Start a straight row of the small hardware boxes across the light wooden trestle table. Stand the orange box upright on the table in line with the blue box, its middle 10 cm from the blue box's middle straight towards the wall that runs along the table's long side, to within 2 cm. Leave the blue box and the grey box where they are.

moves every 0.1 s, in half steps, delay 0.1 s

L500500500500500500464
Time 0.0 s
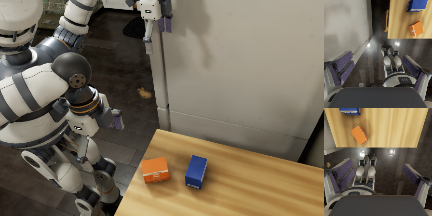C546 R451632348500600500465500406120e392582317 L485616434500600500465500406120e441569483

L498510483501496501500
L497526455501492504500
L494544425503486506500
L495554408501482507500
L494558401501480507500
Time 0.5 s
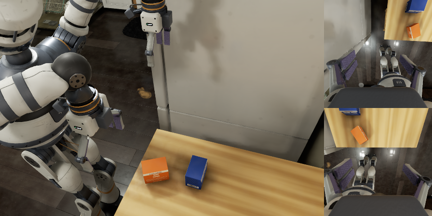C546 R452632348500600500465500406120e392582317 L484623421496600502473501404086e444570472

L492560399500480508500
L491562398500480508500e528532418
L492564399498480507500
L493568403498480507500
L493574406498480507500
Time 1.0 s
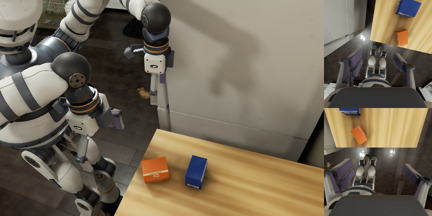C546 R451632348500600500465500406120e392582318 L482639396488599502490501400084e450578450

L492578408498480507500
L493582412498480507500
L496586418497480508500
L495592423497480508500
L496592433498480507500
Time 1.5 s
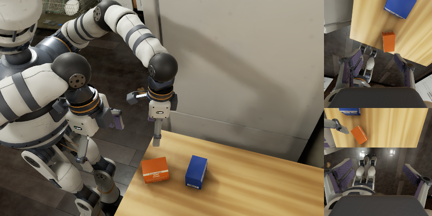C546 R451632348500600500465500406120e392582317 L480660375481598500507501400084e453596430

L496584445497482506500
L499562463497488503500
L501530483497494500500
hold
hold
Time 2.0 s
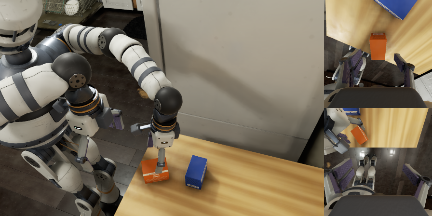C546 R451632348500600500465500406120e392582317 L480673367478597497516500401084e454607423

L500500500
L499506499
L493530498
L487554498499500501500
L485570498
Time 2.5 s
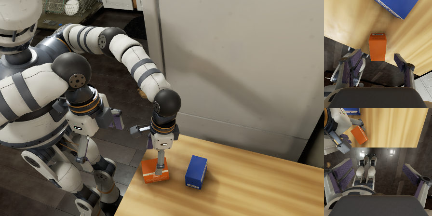C546 R451632348500600500465500406120e392582317 L478678366478597496516500401084e454608423

L485568498500500500482e510522502
L487556498
L490540498
L496518498
hold
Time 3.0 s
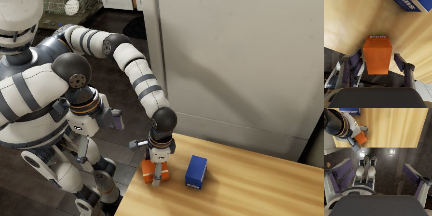C546 R451632348500600500465500406120e392582317 L475690366478597496516500401084e456612423

hold
hold
L501500501500500500467
hold
L500500500
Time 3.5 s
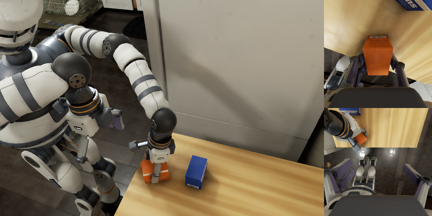C546 R451632348500600500465500406120e392582317 L475691366478597496516500401049e456612423

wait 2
L500480500500500500496
L500460500
L500440500
L499438501
L500458500
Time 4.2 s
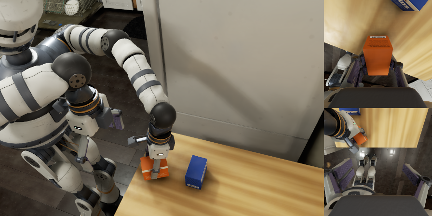C546 R451632348500600500465500406120e392582317 L475682366478598496516500401049e455606424

L500482500
hold
hold
hold
L515484508500486500500
L532470514499470501500
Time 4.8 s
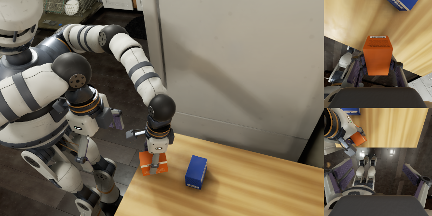C546 R451632348500600500465500406120e392582317 L475678366478597496517500401049e454605425

L543464521497462500500
L546470523497462500500
L547474525499462499500
L548476524499464499500
L550482525500462497500
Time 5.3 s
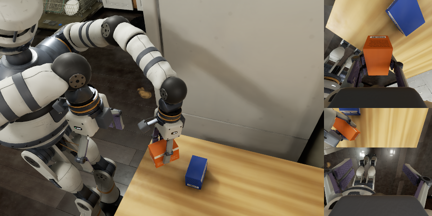C546 R451632348500600500465500406120e392582317 L486671372481597487548498412049e457601432

L551486527499462499500
L554488527499462499500
L554492527499464499500
L553496525500462497500
L551498527500462497500
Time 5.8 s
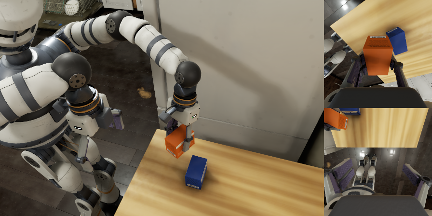C546 R452632348500600500465500406120e392582317 L500668378487597481574497432049e460601436

L552500528500462497500
L554506527499462499500
L551516524499464499500
L547530522500468497500
L535552517500480497500
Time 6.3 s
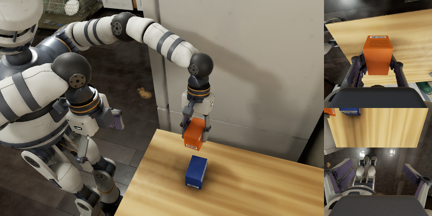C546 R452632348500600500465500406120e392582317 L513670384495597477591496460049e463605438

L525570510
L511576503
L504568499
L500550497
L499536499
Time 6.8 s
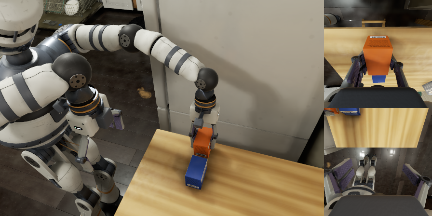C546 R452632348500600500465500406120e392582317 L517687386497597477594495465049e466616437

L500520500
hold
hold
L500502500500500500523
hold
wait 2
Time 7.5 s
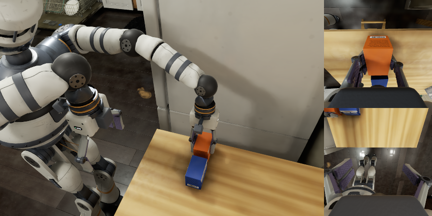C546 R451632348500600500465500406120e392582317 L517690386497597477594495465049e466617437

hold
hold
hold
L500498500
L500492500500500500512
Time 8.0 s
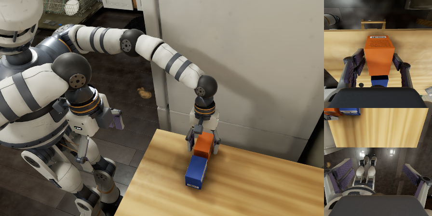C546 R451632348500600500465500406120e392582317 L517691386497597477594495465072e466617437

L501464507
L502428517500500500538e500454524
L503400524
L503390527
L503392527
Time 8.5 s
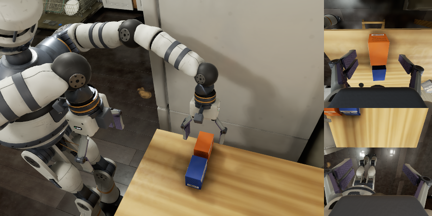C546 R451632348500600500465500406120e392582317 L518675390497597477594494465120e465606442

L502402523
L501438516
L500476506
hold
hold
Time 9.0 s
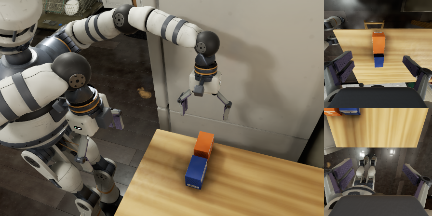C546 R451632348500600500465500406120e392582317 L518659393497597477594495465120e463600444

hold
hold
hold
hold
hold
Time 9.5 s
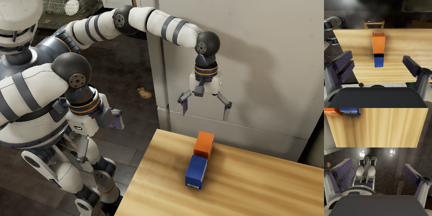C546 R452632348500600500465500406120e392582317 L518659393497597477594495465120e463600444

hold
hold
hold
hold
hold
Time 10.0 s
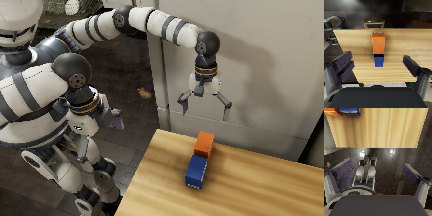C546 R451632348500600500465500406120e392582317 L518659393497597477594495465120e463600444

done
